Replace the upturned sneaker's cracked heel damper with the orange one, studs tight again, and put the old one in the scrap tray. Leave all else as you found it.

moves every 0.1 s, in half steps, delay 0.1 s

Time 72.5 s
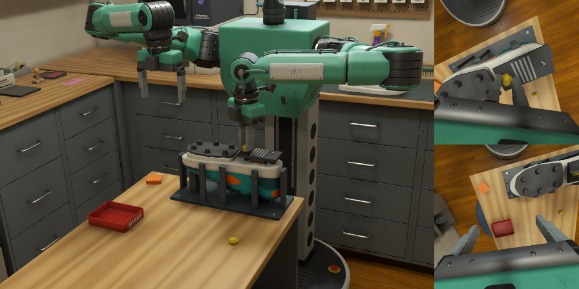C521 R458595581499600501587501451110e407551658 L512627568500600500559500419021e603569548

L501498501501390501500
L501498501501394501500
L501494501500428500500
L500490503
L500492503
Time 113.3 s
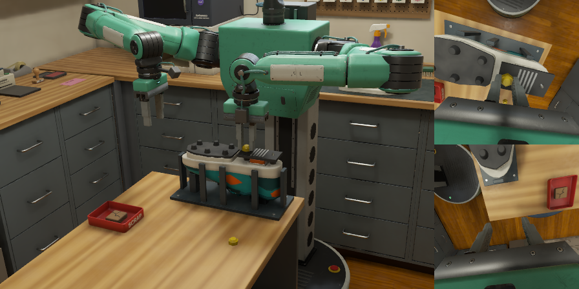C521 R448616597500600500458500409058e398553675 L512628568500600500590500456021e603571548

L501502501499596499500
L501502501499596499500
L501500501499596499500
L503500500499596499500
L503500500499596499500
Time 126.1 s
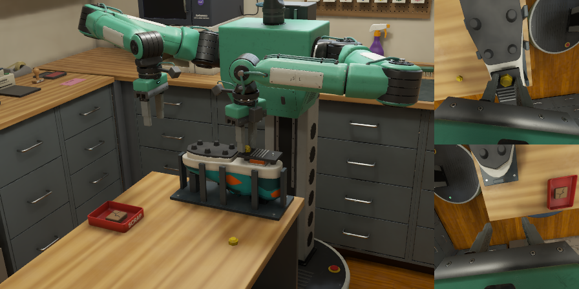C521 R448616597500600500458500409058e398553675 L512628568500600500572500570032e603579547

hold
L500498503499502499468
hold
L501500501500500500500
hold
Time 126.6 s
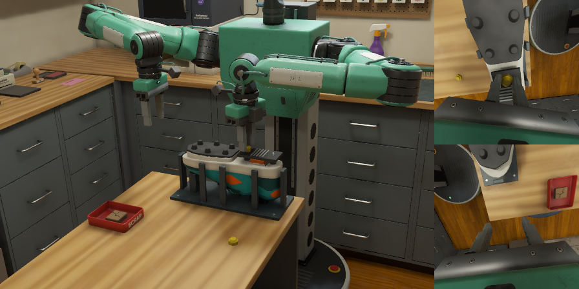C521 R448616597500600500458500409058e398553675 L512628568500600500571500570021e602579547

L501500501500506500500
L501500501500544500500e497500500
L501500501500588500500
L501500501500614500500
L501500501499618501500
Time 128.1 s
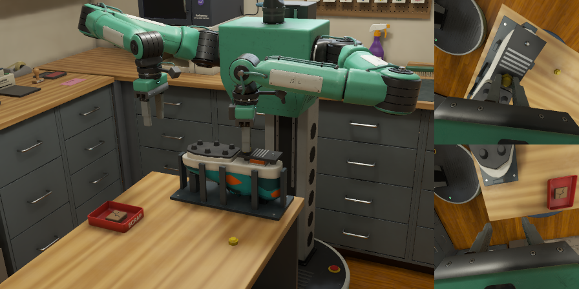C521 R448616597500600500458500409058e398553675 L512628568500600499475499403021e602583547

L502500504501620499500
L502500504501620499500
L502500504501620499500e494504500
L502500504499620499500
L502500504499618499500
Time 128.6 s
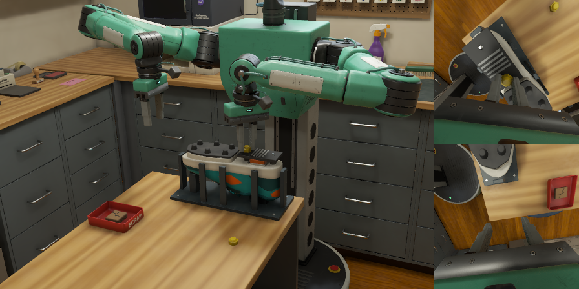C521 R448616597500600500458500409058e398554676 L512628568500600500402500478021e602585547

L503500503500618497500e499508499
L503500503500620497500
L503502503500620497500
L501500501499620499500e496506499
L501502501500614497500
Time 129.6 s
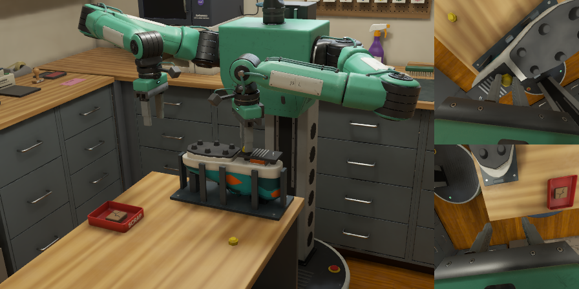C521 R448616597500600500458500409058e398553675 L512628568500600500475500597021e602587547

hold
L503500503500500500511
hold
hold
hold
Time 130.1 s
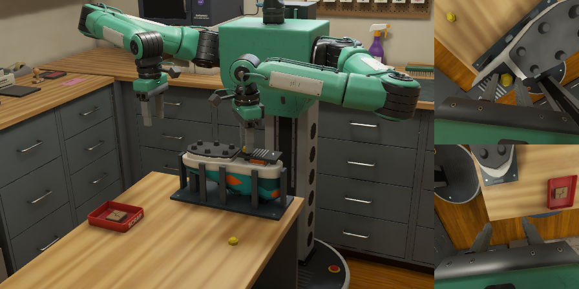C521 R448616597500600500458500409058e398553675 L512628568500600500475500597032e602587547

L500498500500494500500
L500498500500454500500
Re501504496 L499498501500410500500e497492500
L500498503499388501500
L500496503499382501500
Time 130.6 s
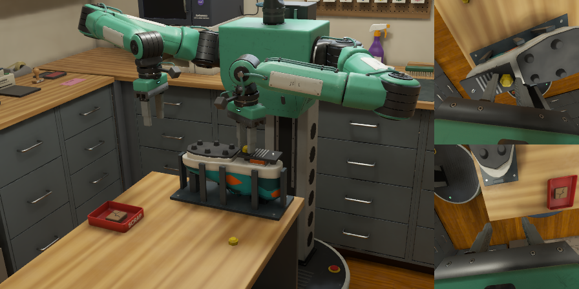C521 R448616597500600500458500409058e398553675 L512628568500600500437500578032e602586547

L501498501500380500500
L501498501501380501500e500496500
L501498501501380501500
L503498503500380500500e500492500
L502500504500382500500
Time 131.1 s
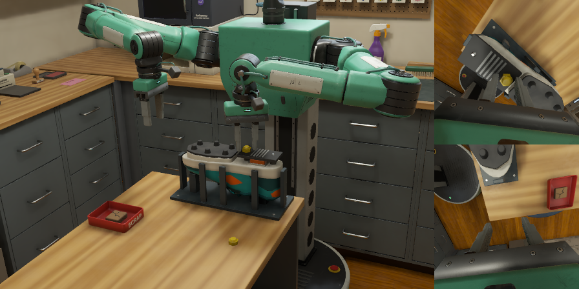C521 R448616597500600500458500409058e398553675 L512628568500600500402500480032e602585547

L500498503500382500500
L501496501500380503500e499490501
L501498501500380503500
L501498501501382501500
L501498501501380501500
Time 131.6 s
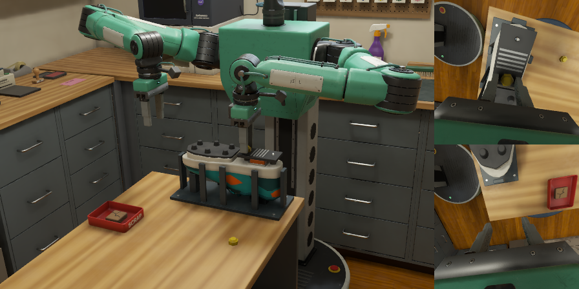C521 R448616597500600500458500409058e398554676 L512628568500600500472500404032e602583547

L501498501500380500500e494492500
L501498501500382500500
L500498503501380501500
L501500501501380501500e503496500
L501498501500380500500
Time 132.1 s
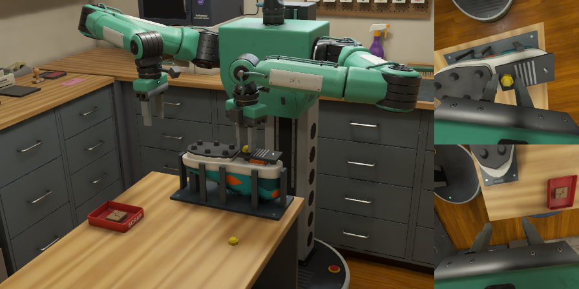C521 R448616597500600500458500409058e398554675 L512628568500600500573500431032e602582547

L501498501499380501500
L502500504500382503500e499492501
L501498501501380501500
L501498501501382501500
L501498501500386500500
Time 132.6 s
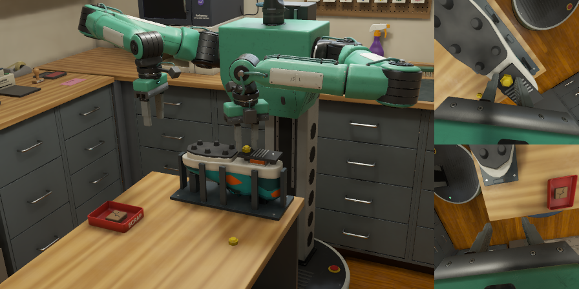C521 R448616597500600500458500409058e398554675 L512628568500600500594500533032e602579547

L501498501500424500500
L501498501500468500500
hold
hold
L500498503499502501468
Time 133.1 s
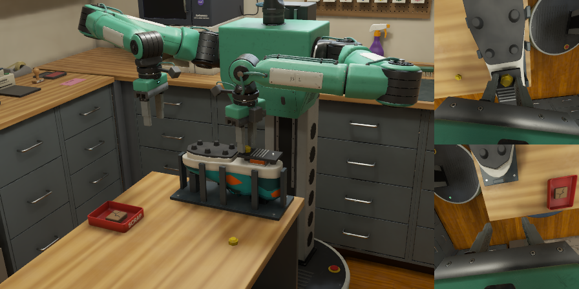C521 R448616597500600500458500409058e398554675 L512628568500600500571500571032e602579547

hold
hold
hold
L503498503500506500500
L503498503500544500500e500500500
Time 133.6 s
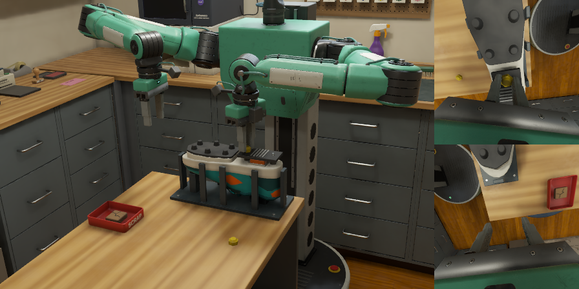C521 R448616597500600500458500409058e398554675 L512628568500600500571500570021e602579547

L501498501500588500500
L501498501499612499500
L501498501499618499500e499506499
L501498501499618499500
L501498501499620499500
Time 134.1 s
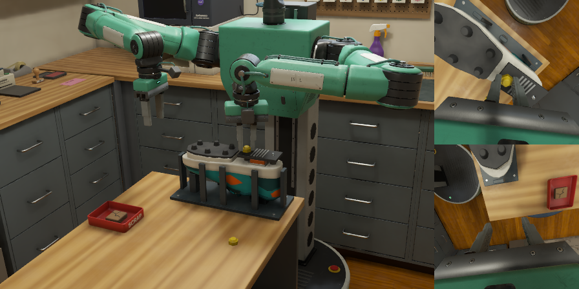C521 R449616597500600500458500409058e398553675 L512628568499600500600501492021e603580547

L501498501499620499500
L500498503499618499500e492504501
L500498503499620499500
L500498503499620499500
L500500503497618497500e493504499
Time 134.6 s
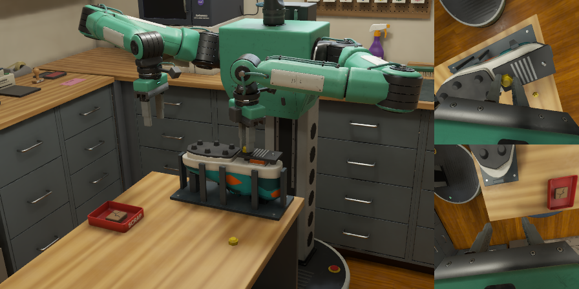C521 R449616597500600500458500409058e398554676 L512628568499600501538501408021e603582547

L500498503497618497500
L500500503499620499500
L500500503499620499500
L500500503499620499500e494502500
Re501500496 L500500503499620499500
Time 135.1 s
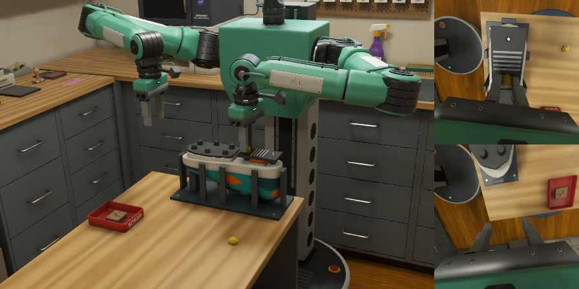C521 R448616597500600500458500409058e398554675 L512628568500600500436500423021e602584547

L500500503499620499500
L500500503500620500500
L500500503500620500500
L500500503500618500500
L502500504500618500500
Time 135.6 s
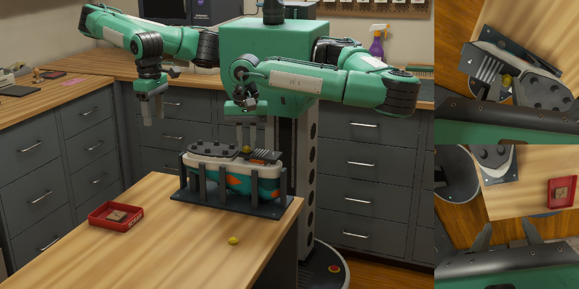C521 R448616597500600500458500409058e398553675 L512628568500600500402500521021e602585547

L502500504500620500500e497508500
L502500504500622500500
L502500504501614499500
L503500503501576499500
L503500503501532501500
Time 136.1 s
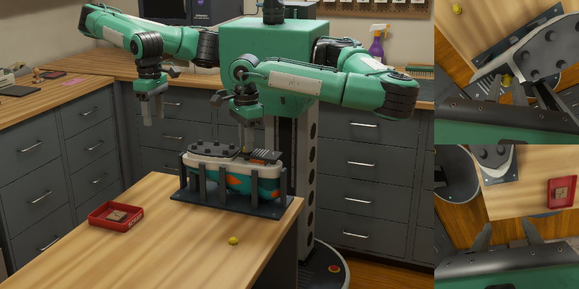C521 R448616597500600500458500409058e398553675 L512628568500600499469501595021e601587547

L503500503501506501500
hold
L503500503500498500511
hold
hold
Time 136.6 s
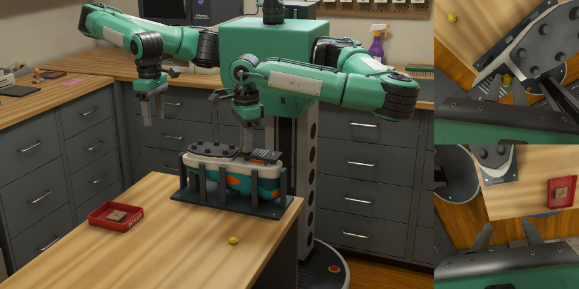C521 R448616597500600500458500409058e398553675 L512628568500600499475501597032e601587547

L501498501
L501498501501494501500e497494500
L499498501501456501500e499494499
L499496501500412500500
L500496503500386500500
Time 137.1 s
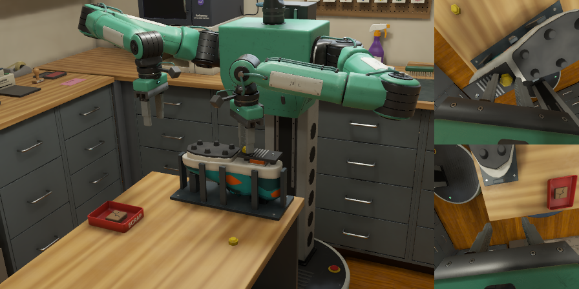C521 R448616597500600500458500409058e398553675 L512628568500600500454500589032e602586547

L501498501500382500500e500494500
L501498501501380501500
L501498501500380503500
L503500503500380500500e500496500
L503498503500380500500
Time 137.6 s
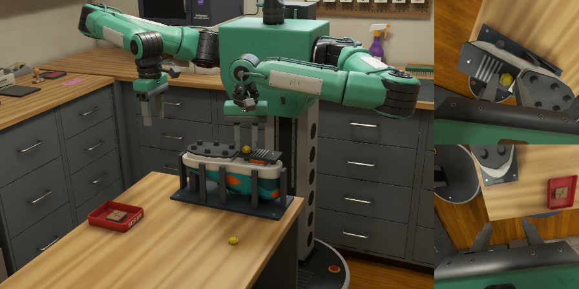C521 R448616597500600500458500409058e398553675 L512628568500600500400500502032e602586547

L500498503500380500500
L500498503500380503500e503494500
L501498501501382501500
L501498501500382500500
L501500501500382500500
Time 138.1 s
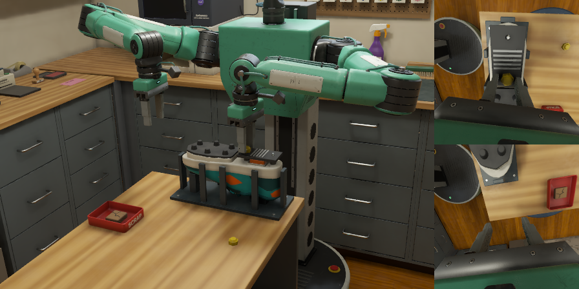C521 R449616597500600500458500409058e398553675 L512628568500600500453500412032e602584547

L501498501501380501500e499490501
L501498501501380501500
L503498503500380500500
L501498501499380501500
L501498501499380501500
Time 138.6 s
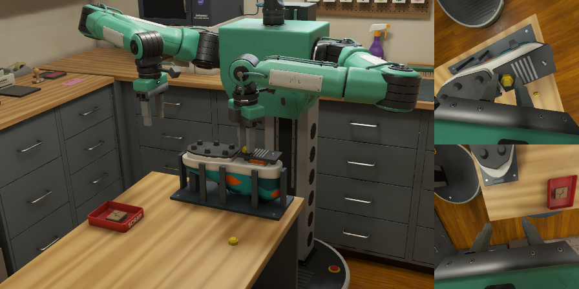C521 R448616597500600500458500409058e398554676 L512628568500600500556500417032e602582547

L501498501501382501500e503492500
L501498501501382501500
L501498501501380501500
L503500503499382501500e503494500
L501498501499380501500
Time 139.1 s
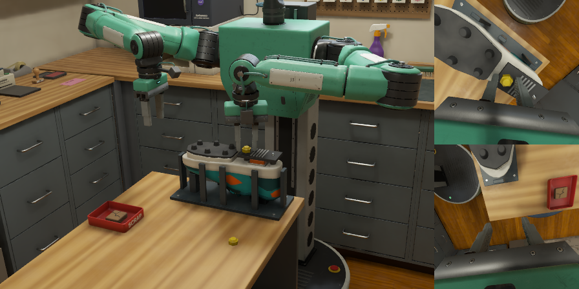C521 R448616597500600500458500409058e398553675 L512628568500600500599500512032e602580547

L501498501501386501500
L500498503501424501500
hold
hold
L503498503500500500500
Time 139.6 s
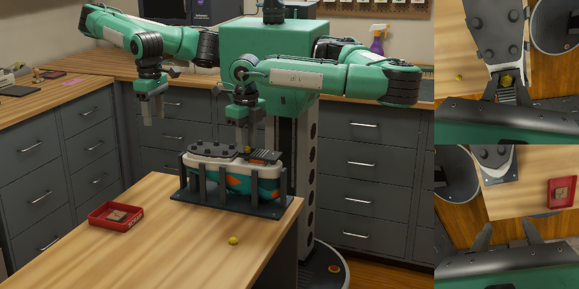C521 R448616597500600500458500409058e398553675 L512628568500600500571500570032e602579547

hold
hold
L501500501500500500468
hold
hold
hold
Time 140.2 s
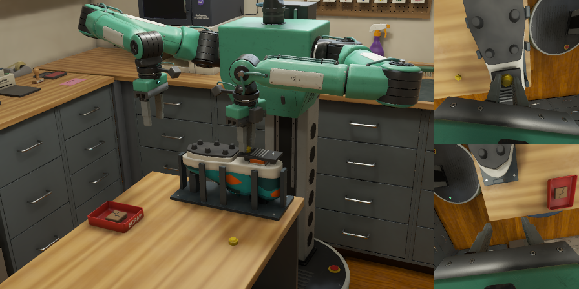C521 R448616597500600500458500409058e398553675 L512628568500600500571500571021e603579547

L501498501500506500500
L501498501499544499500e494498500
L501498501499590499500
L501498501499614499500
L501498501500618500500e497504500
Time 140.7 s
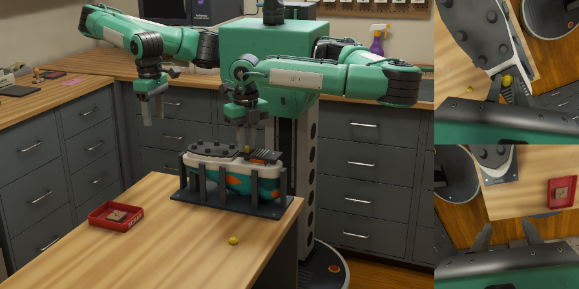C521 R448616597500600500458500409058e398554675 L512628568500600500594500534021e602580547

L500498503500618500500
L500498503500620500500
L500498503500620500500
L500498503501618501500e497508500
L500498503501620501500
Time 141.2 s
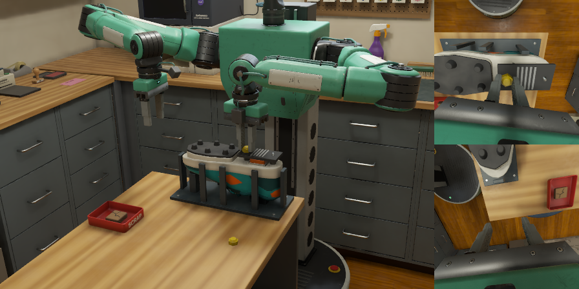C521 R448616597500600500458500409058e398554676 L512628568501600500574499433021e602582547

L500498503501620501500
L500498503500618500500e501510499
L500498503500618500500
L500498503500618500500
L500498503500620500500e497506500
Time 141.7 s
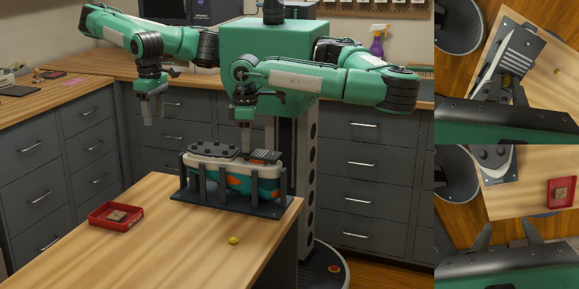C521 R449616597500600500458500409058e398553675 L512628568500600500475500403021e602583547

L500498503500620500500
L500498503500618500500
L500496503500618500500e497502500
L500496503500618500500
L500496503499604499500
